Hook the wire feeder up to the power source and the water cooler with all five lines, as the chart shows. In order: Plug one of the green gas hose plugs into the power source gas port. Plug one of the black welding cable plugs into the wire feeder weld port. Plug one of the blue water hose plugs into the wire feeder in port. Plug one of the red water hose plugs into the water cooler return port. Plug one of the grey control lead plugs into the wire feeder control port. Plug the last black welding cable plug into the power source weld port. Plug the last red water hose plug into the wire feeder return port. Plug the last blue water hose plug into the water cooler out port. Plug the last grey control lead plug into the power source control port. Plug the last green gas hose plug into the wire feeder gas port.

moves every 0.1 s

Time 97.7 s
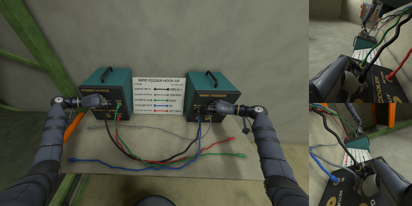C542 R591617365471573563409458507021t516522624i515572625m507543573r490541563l478540557e610610263 L427611371538572558409542507023t515480625i515427626m506457573r490459564l478460558e403609276 E500542

R503493491r500500502 L495493490
R504491488r500500502l501500501 L493491485500498501500r500500502
R507492486500503499500 L490493481500494502500
R510494486499505498500r500499501 L487496479499491502500
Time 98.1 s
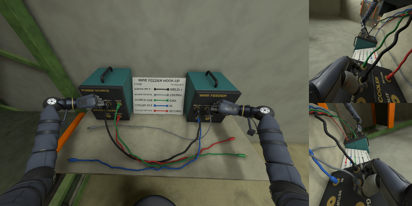C542 R593614361472573563409459508021t516522624i515572625m507543574r490541565l479539559e612610258 L424608367535573559409541504023t515480624i515427626m506457574r490460566l478461559e399610270 E500542

R513498487499508497500 L485501477498487503500
R515502489498511496500 L484505477498484504500
R516505490498513495500 L484507476498483505500
R517506491498514495500 L484508476497483505500
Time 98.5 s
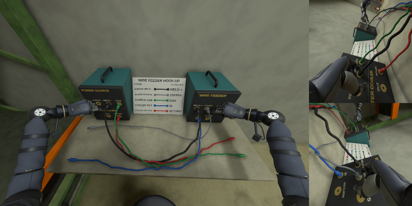C542 R600615355488576564410465524021t516522624i515572625m507543574r490540566l479539559e615610249 L415610355515576563408534480023t515480624i515427626m506457574r490459566l478461559e396615254 E500542

R517506491498514495500 L483508477497483505500
R517506491498514495500 L483509478498482505500
R517507492498514495500 L483509478498482505500
R517507492498514495500 L483508478497482505500
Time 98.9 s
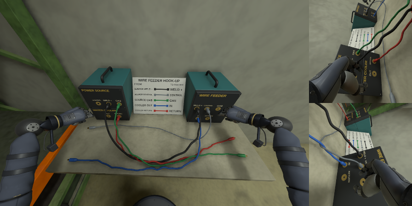C542 R608617352505578563414472542021t516522624i515572625m507543574r490540566l479539559e616611240 L408613346495578562414527458023t515480624i515427626m506457574r490459566l478461559e396618239 E500542

R517507492498515495500 L484508478497482505500e511508474
R517507492498515494500 L484509478498483505500
R516507492498514494500 L486511478497483505500
R515508491498514495500 L488513478497482506500
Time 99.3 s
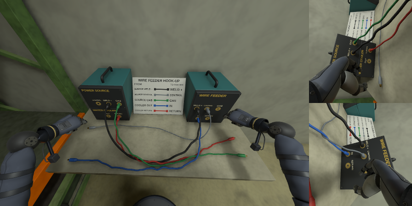C542 R617621347527578556425481563021t516522624i515572625m507543574r490540566l479539559e616612233 L399618335470580553429518432023t515480624i515427626m506457574r490459566l478461559e402621227 E500542

R514510491498514495500 L491515478497482506500
R512513492497514495500 L493517478497482505500
R508516492497514495500 L495519479498482505500e534513483
R505517491498514494500 L496520479498482505500e538513485
